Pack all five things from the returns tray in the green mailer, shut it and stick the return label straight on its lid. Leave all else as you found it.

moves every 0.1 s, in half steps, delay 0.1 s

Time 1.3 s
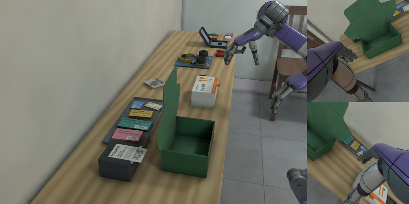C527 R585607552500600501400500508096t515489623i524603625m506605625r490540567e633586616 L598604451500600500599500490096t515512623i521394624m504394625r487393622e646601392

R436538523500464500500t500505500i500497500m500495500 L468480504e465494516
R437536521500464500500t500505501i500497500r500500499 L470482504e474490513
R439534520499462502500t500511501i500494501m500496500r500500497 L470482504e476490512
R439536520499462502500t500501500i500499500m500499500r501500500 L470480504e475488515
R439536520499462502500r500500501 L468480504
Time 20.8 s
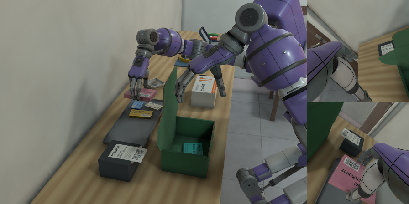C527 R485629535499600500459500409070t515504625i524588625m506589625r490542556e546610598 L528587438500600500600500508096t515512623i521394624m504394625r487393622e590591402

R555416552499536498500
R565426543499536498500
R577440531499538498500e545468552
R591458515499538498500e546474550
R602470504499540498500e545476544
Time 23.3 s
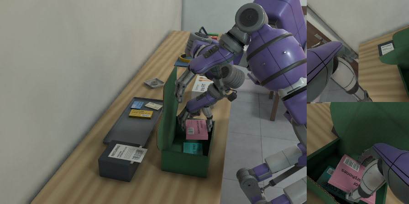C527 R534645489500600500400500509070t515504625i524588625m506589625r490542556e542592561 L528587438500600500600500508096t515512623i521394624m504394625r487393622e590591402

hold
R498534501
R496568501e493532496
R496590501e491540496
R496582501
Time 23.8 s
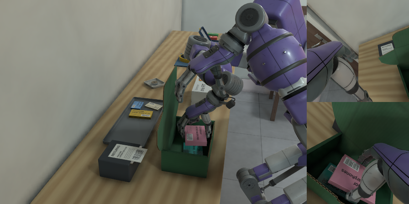C527 R533654489500600500400500509070t515504625i524588625m506589625r490542556e541596560 L528587438500600500600500508096t515512623i521394624m504394625r487393622e590591402

R499566502
R499546502t500508500i500495500m500497500r500501500
R500524500t500503500i500498500m500499500
R500512500t500499500i500501500m500501500r500499500
Rt500499500i500502500r500499500
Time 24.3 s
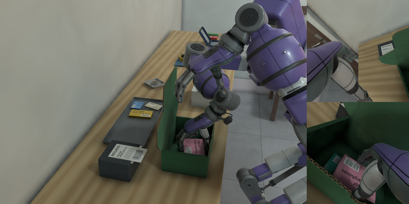C527 R533667490500600500400500509071t515503625i524589625m506590625r490543556e539604559 L528587438500600500600500508096t515512623i521394624m504394625r487393622e590591402

Rt500498500i500502500m500502500
Rt500498500i500502500m500503500
Rt500496500i500504500m500504500
Rt500497500i500505500m500504500r500500502
Rr500499505
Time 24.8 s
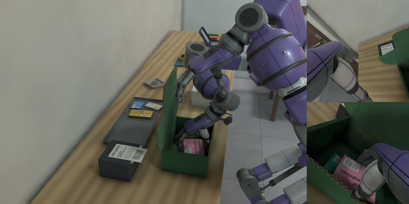C527 R533667490500600500400500509080t515499624i524593625m506594625r490542556e539604559 L528587438500600500600500508096t515512623i521394624m504394625r487393622e590591402

R500492500r500499507
R502456499
R504414499r500499505e508448506
R506388500
R508390506t500502500i500497500m500497500
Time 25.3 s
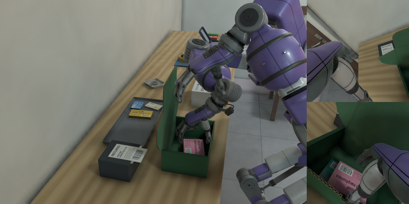C527 R533656490500600500400500509083t515498624i524596625m506596625r490540564e540599560 L528587438500600500600500508096t515512623i521394624m504394625r487393622e590591402

R514400529500494500500t500505500i500495500m500495500r500500501
R521412556500486500500i500495500
R526422576500482500500t500504500i500496500m500496500e521458587
R526430584502482499500t500503500
R527430586502482499500t500501500
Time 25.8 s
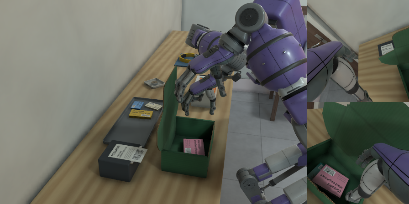C527 R538632501500600499400500500072t515503625i524590625m506590625r490540566e544587573 L528587438500600500600500508096t515512623i521394624m504394625r487393622e590591402

R527432586502482499500t500503500i500498500m500498500
R527430588500482500500t500501500i500499500m501500500
R523434587500480500500t500500499i500501500m501500500
R505440588502478499500t500499500i500501500m500501500
R480450590502474499500
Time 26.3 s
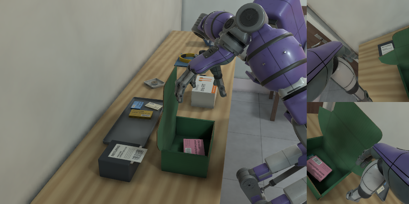C527 R544615523499600499401499483069t515505624i524589625m507589625r490540566e553583598 L528587438500600500600500508096t515512623i521394624m504394625r487393622e590591402

R451464588502470499500e551544590
R429476583500468500500e548550578
R417484576500466500500e538548558
R414492573500464500500e528546542
R412504565502464501500e514536523
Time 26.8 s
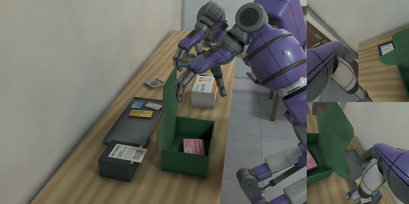C527 R530607544500600499410500457070t515504624i524589625m506589625r490540566e565593619 L528587438500600500600500508096t515512623i521394624m504394625r487393622e590591402

R406512558501462502500
R404518552501460502500
R405524548501460502500
R417534539501462504500
R429548529501460504500
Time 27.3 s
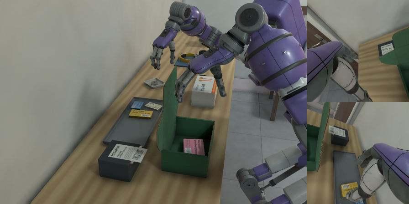C527 R506611558501600499430500429070t515504624i524589625m506590625r490540566e565602622 L528587438500600500600500508096t515512623i521394624m504394625r487393622e590591402

R450562515502462501500
R461574508502462501500
R468582502501462502500e484528488
R469584502501460502500
R469582502501460502500
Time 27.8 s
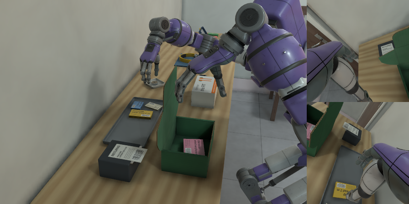C527 R494629561500600500458500409070t515504624i524589625m506590625r490540566e560610618 L528587438500600500600500508096t515512623i521394624m504394625r487393622e590591402

R466582503500462500500
R455588504500474500500
R451582503501486502500
R467552500
R485520500
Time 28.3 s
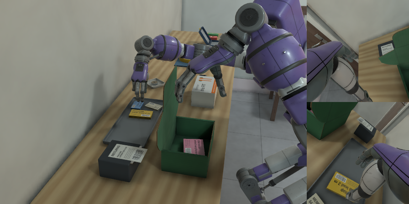C527 R484650562500600499480499402070t515504624i524589625m506590625r490540566e553618609 L528587438500600500600500508096t515512623i521394624m504394625r487393622e590591402

hold
hold
R500534500502500499500
R500568500
R500578500500498500500e505530503
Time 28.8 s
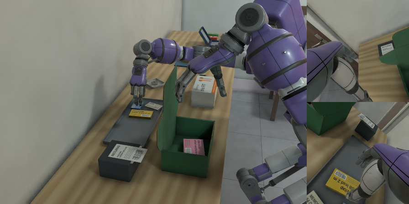C527 R483655562500600500480500402070t515504624i524589625m506590625r490540566e552620608 L528587438500600500600500508096t515512623i521394624m504394625r487393622e590591402

R500564500e505522503
R501552502
R501540502t500503500i500497500m500497500
R500526500t500508500i500491500m500492500
R499512498t500512500i500488500m500488500
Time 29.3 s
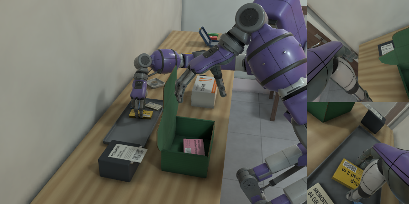C527 R483669562500600500481500402068t515505624i524588625m506588625r490540566e554626608 L528587438500600500600500508096t515512623i521394624m504394625r487393622e590591402

R500504500t500501500i500498500m500497500
Rt500501500m500502500r500500499
Rt500505500i499500500m500501499r500500497
R500500500t501512499i499494500m500494499
Ri500493500r500500497
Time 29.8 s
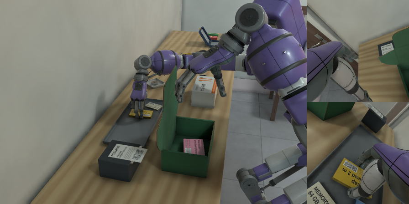C527 R483670562500600500481500402057t515511625i524583625m506584625r490540565e554627608 L528587438500600500600500508096t515512623i521394624m504394625r487393622e590591402

Rt501511499i500492499m500493499r500500497
Rt500511499m500493499
Rr500500497
Rr500501497
hold
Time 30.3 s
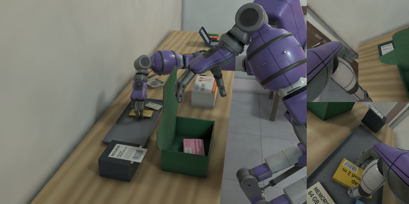C527 R483670562500600500481500402053t515513625i524581625m507581625r490540560e554627608 L528587438500600500600500508096t515512623i521394624m504394625r487393622e590591402

hold
R502476499t501512499r500501498
R504448499
R512414499
R520396499499502498500r500501499
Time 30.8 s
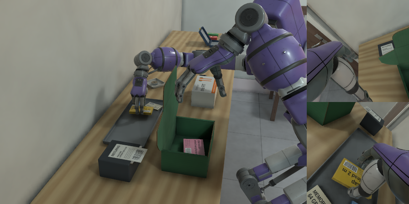C527 R483663561500600500481500402053t515513625i524581625m507581625r490542557e554625609 L528587438500600500600500508096t515512623i521394624m504394625r487393622e590591402

R527386499499510498500e510450522
R529392499500520500500
R533398500500530500500
R537400498500538500500
R539398498499542498500
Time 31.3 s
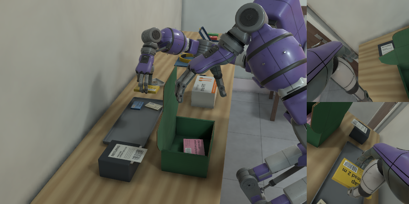C527 R491636561499600500466500406053t515513625i524581625m507581625r490543556e557615615 L528587438500600500600500508096t515512623i521394624m504394625r487393622e590591402

R540400496499542498500e527454524
R544408493499540498500
R550418487498540499500
R568438474498540501500
R585456461500542500500
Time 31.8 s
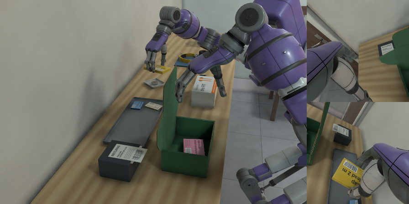C527 R502613559500600500434500425053t515513625i524581625m507581625r490543556e563604620 L528587438500600500600500508096t515512623i521394624m504394625r487393622e590591402

R597472452499540498500
R598480447499540498500
R596488439499540498500e500464492
R596498431499540498500e488456476
R590508424497536497500e477450459
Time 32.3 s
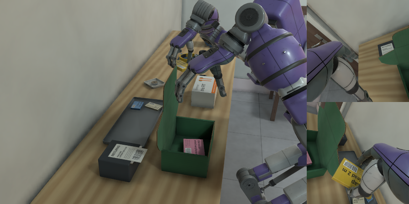C527 R527607546499600501412499453053t515513625i524581625m507581625r490543556e567597622 L528587438500600500600500508096t515512623i521394624m504394625r487393622e590591402

R582516420497534497500
R568528414499534498500
R551542410499534498500
R517556409499528498500
R489568412499522498500
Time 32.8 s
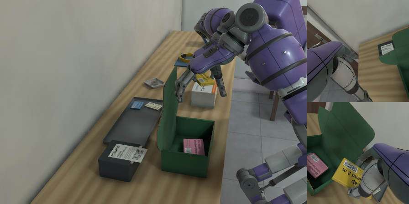C527 R544614525499600500402499482053t515513625i524581625m507581625r490543556e557584605 L528587438500600500600500508096t515512623i521394624m504394625r487393622e590591402

R474576412499520498500
R471578413498518499500e459514401
R471576415498518501500
R469578413498518501500
R469578413498518501500
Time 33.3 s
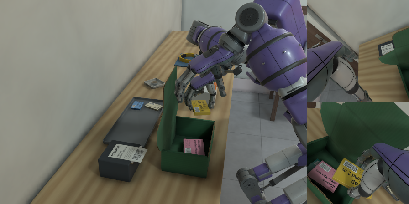C527 R538633503500600501400500499053t515513625i524581625m507581625r490543556e545585579 L528587438500600500600500508096t515512623i521394624m504394625r487393622e590591402

R472574418498518501500
R482548447500512500500
R492518479
hold
R498500501498500501500
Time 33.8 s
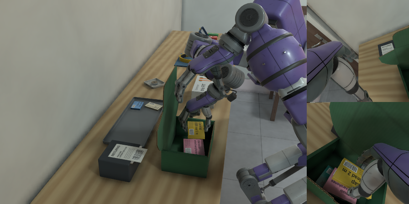C527 R534645489500600501400500509053t515513625i524581625m507581625r490543556e542593560 L528587438500600500600500508096t515512623i521394624m504394625r487393622e590591402

R498506501
R498544501e495516497
R496580501
R496586501
R498566501t501509499i500496500m500496500
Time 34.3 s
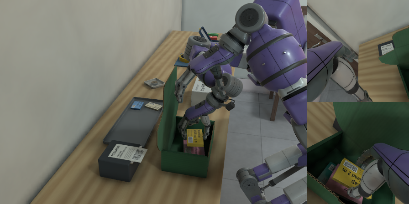C527 R533656489500600500400500509053t515513625i524581625m507581625r490543556e541596560 L528587438500600500600500508096t515512623i521394624m504394625r487393622e589591402

R500540500t500503500i500499500m500499500
R500516500t500499500i500501500m500501500
Rt500499500i500501500m500501500
R501500502t500498500i500502500m500502500
Rt500498500i500502500m500502500
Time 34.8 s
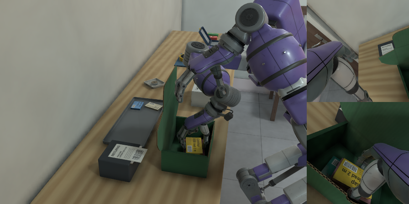C527 R533663489500600500400500509057t515511625i524582625m507583625r490543556e540602560 L528587438500600500600500508096t515512623i521394624m504394625r487393622e589591402

Rt500495500i500505500m500505500r500499502
Rm500504500r500499505
Rt500497500r500498506
R500492500r500498506
R502454499r500499505e505472503
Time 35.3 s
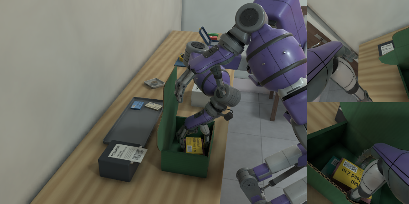C527 R533663490500600500400500509066t515506625i524587625m507587625r490541561e540602560 L528587438500600500600500508096t515512623i521394624m504394625r487393622e589591402

R504412499r500500504e510446506
R508402506500494500500e513442517
R513414517500488500500t500497500i500503500m500503500
R514448529500476500500t500492500i500508500m500508500
R514476536500466500500
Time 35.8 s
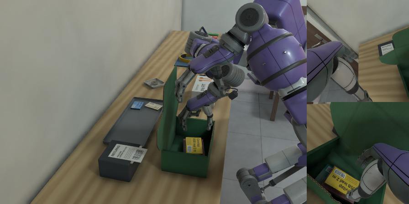C527 R535644492500600500400500503069t515505625i524589625m507589625r490540566e542592563 L528587438500600500600500508096t515512623i521394624m504394625r487393622e590591402

R513494542500460500500
R514500546500458500500
R517500547500458500500
R517500547500460500500e521510586
R517502547500460500500
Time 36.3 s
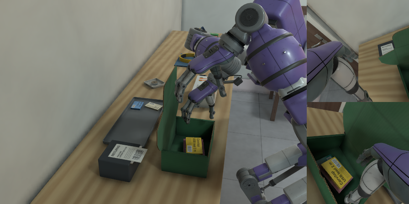C527 R539642503500600500405500468082t515498625i524595625m507595625r490540566e544593583 L528587438500600500600500508096t515512623i521394624m504394625r487393622e590591402

R516502545500460500500
R516502545500460500500
R514500546500460500500
R515500548500460500500
R515500548500460500500
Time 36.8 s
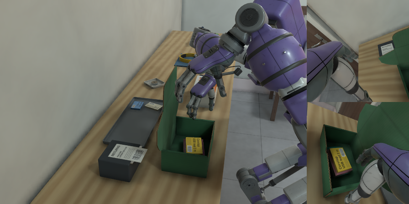C527 R543643515500600500422499437082t515498625i524595625m507595625r490540566e551598604 L528587438500600500600500508096t515512623i521394624m504394625r487393622e590591402

R516500545500460500500
R516502545502460499500
R515500548502458499500
R513502548500460500500
R512500555500464500500
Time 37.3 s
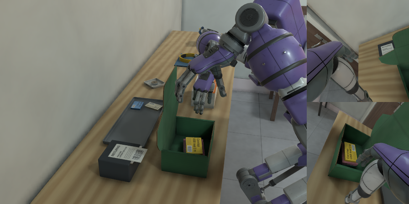C527 R547643527500600500449500414082t515498625i524595625m507595625r490540566e564604621 L528587438500600500600500508096t515512623i521394624m504394625r487393622e590591402

R513502565500470500500e567514548
R506500585502482499500e585514556
R494500603e597514553
R471500609e590514544
R448502601e561514525
